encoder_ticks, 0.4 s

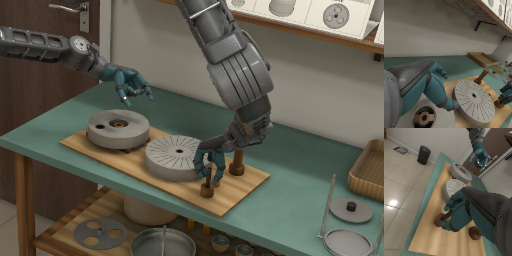R joints -19 49 -26 93 85 -43 -89, 254 -286 66, 0 0 -100, 16 99 0, 27, tips 15 26 124, 24 68 125, 6 68 125, -10 40 66. L joints -20 13 -19 97 64 -35 -9, 343 26 149, -13 -76 -64, -99 16 1, 45, tips 15 -5 125, 15 -88 126, 6 -44 74, -10 -40 66. Torso joints 628. Base. Camera -950 -1010 927, 74 49 -46, 58 -81 8
1829,2609,1751,3110,3015,1557,1031,27,15,26,124,24,68,125,6,68,125,-10,40,66,1819,2195,1835,3149,2772,1655,1945,45,15,-5,125,15,-88,126,6,-44,74,-10,-40,66,628,0,0,2048

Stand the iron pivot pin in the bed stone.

1830,2607,1750,3108,3013,1558,1030,20,15,29,124,24,64,125,6,64,125,-10,40,67,1819,2196,1835,3149,2773,1655,1944,45,15,-5,124,15,-88,126,6,-44,74,-10,-40,66,628,0,0,2048
